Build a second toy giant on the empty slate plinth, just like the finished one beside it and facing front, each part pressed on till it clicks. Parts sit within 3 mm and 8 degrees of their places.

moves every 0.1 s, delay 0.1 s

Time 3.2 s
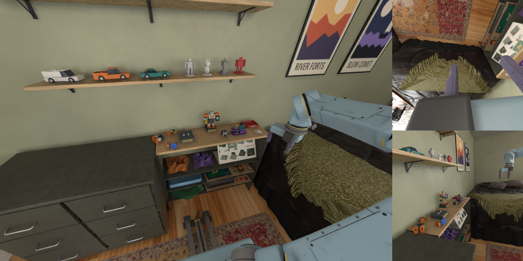C533 R594591352506600503444501583072e591536269

hold
B503500500
B511500500
B523500500
B535500500
B544501500
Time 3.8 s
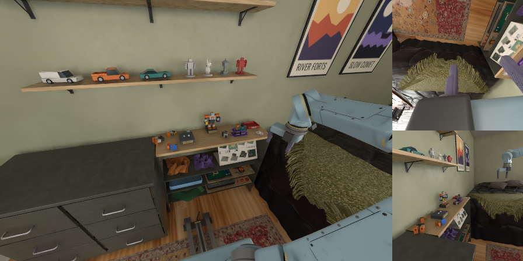C533 R594591352506600503444500583072e591536269

B551501500
B557500500
B561500500
B562500500
B562501500
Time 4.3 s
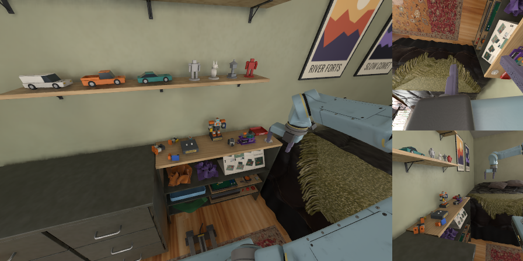C533 R594591352506600503444501583072e592536269

B561501500
B555500500
B548500500
B540501500
B531501500
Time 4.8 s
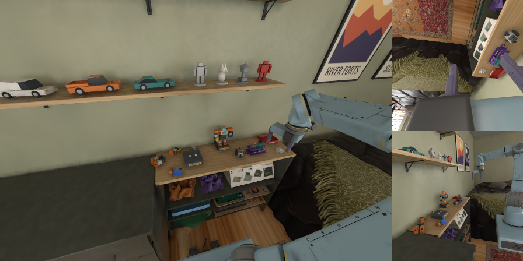C533 R594591352506600503444501583072e591536268

B521500500
B509500500
hold
hold
hold
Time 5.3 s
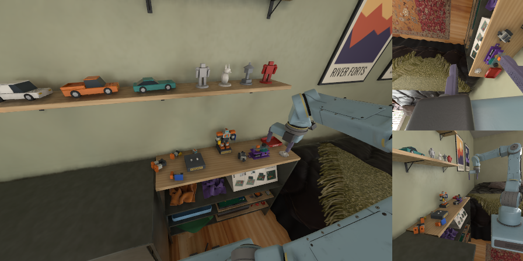C533 R594591352506600503444501583072e591536269

hold
hold
hold
R500503500e500503500
R500510500e500510500
R500518500e500517500
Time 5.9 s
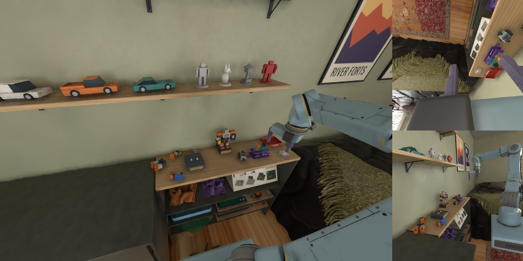C533 R594591352506600503444501583072e592536269

R500524500e501521500
R500525500e502522500
R500523500e501522500
R500520500e500521500
R500520500e500520500
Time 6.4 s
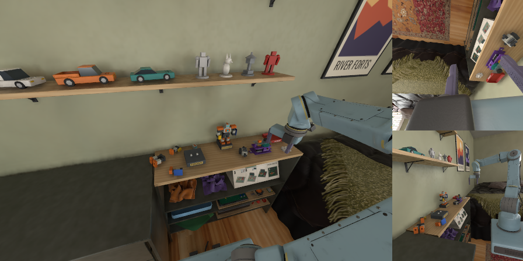C533 R594592352506600503444501583072e592536269

R500520500e500520500
R500518500e499519500
R500512500e497518499
hold
hold
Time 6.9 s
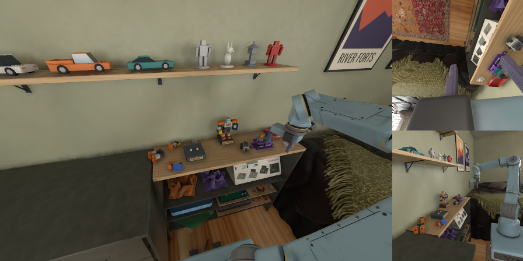C533 R594590352506600503444501583072e591536269

R500500500
hold
hold
R493503504501504501500
R486505508502509502500
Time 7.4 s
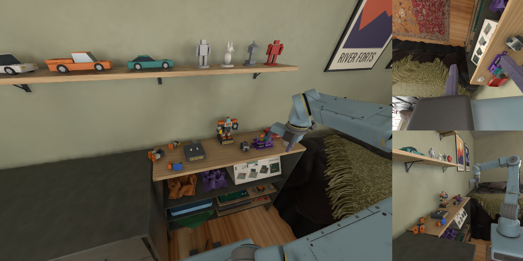C533 R592591353505600504448499585072e591536269

R478506512503513503500
R473508515503516505500
R469509518503517505500
R467510519503518505500
R465510519503517505500
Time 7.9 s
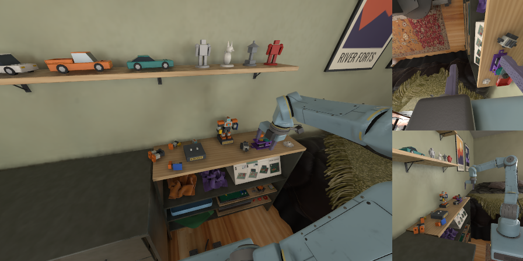C533 R578595361499600508474492596072e589535277

R465511520503517506500
R464511521503518506500
R464510521502518506500
R463510521502517506500
R463511521502517506500
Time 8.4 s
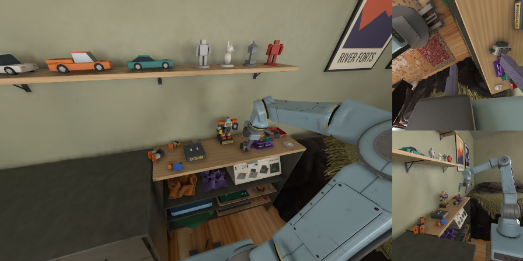C533 R556602374491599514511487599072e584534289

R463511521501517507500
R463510521501517507500
R464510521501517507500
R464510520501517507500e491505525
R466510520501517507500
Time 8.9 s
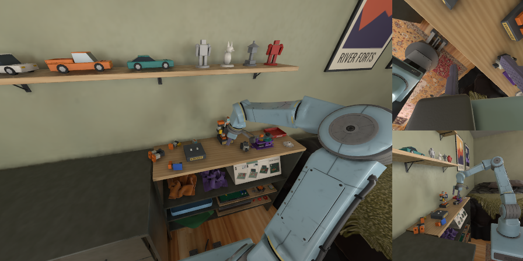C533 R537607384484597518540490591072e578536303

R467509519500517508500
R468508517500517508500
R472508516500516508500
R477506513499513506500
R483505510499510505500
